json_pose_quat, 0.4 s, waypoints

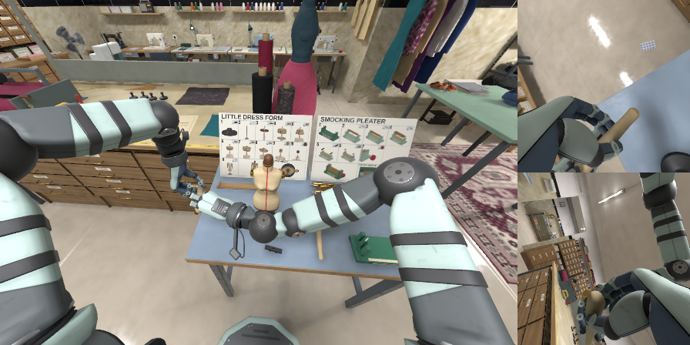R 409 196 212, 51 65 -57, -4 68 74, 16, tips 12 24 104, 20 54 106, 5 53 105, -8 36 47. L 475 225 197, 6 -65 -75, 39 -68 62, 16, tips 13 -24 104, 20 -52 105, 6 -53 105, -8 -36 47. Base. Head 5 44. Camera 137 8 619, 71 6 -70, 8 -100 0
{"right": {"position": [0.409, 0.196, 0.212], "rotation": [0.248, 0.088, 0.881, 0.393], "gripper": 0.016, "thumb": [0.012, 0.024, 0.104], "index": [0.020, 0.054, 0.106], "middle": [0.005, 0.053, 0.105], "ring": [-0.008, 0.036, 0.047]}, "left": {"position": [0.475, 0.225, 0.197], "rotation": [0.348, 0.915, 0.200, -0.041], "gripper": 0.016, "thumb": [0.013, -0.024, 0.104], "index": [0.020, -0.052, 0.105], "middle": [0.006, -0.053, 0.105], "ring": [-0.008, -0.036, 0.047]}, "base": [0.000, 0.000, 0.000], "head": [0.080, 0.773]}

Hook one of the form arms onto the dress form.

{"right": {"position": [0.410, 0.196, 0.212], "gripper": 0.001, "thumb": [0.014, 0.041, 0.099], "index": [0.018, 0.044, 0.103], "middle": [0.005, 0.046, 0.102]}, "left": {"gripper": 0.034, "thumb": [0.013, -0.015, 0.104], "index": [0.020, -0.063, 0.105], "middle": [0.006, -0.063, 0.105], "ring": [-0.008, -0.034, 0.052]}}
